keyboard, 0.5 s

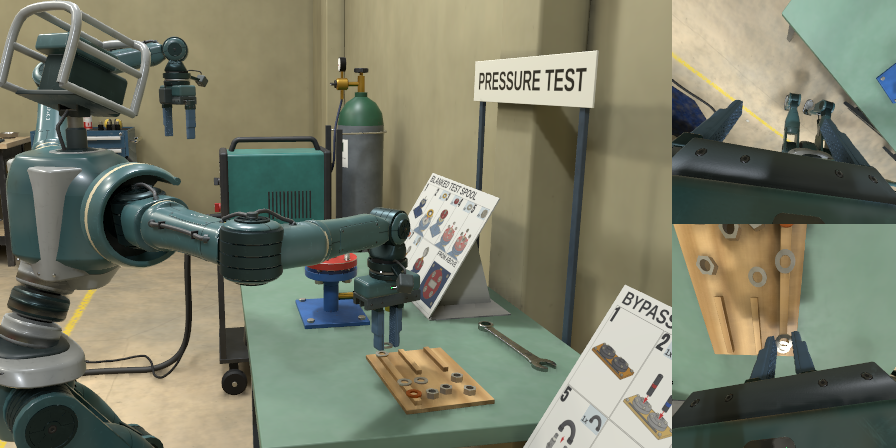R 91 444 1098, 1 100 1, -88 1 -48, 22. L -405 121 1710, 0 100 0, 65 0 -76, 110. Base. Camera 499, 0 21 98, 100 0 0

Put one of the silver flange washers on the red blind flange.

R> a28 r61 w117 x5
